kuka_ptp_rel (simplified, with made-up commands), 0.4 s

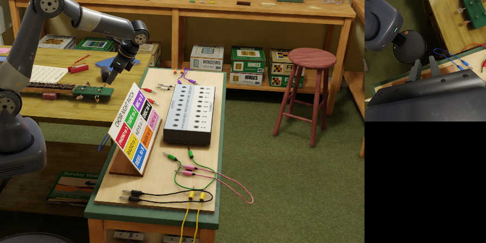R joints -1 35 76 17 94 34, 457 72 242, -40 29 -87, 58 82 0, 24. Torso joints 529. Base. Camera 16 -1527 998, 37 79 -49, 91 -41 2

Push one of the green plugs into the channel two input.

SET_base({forward 17.9, left 6.1, turn_left -13.78})
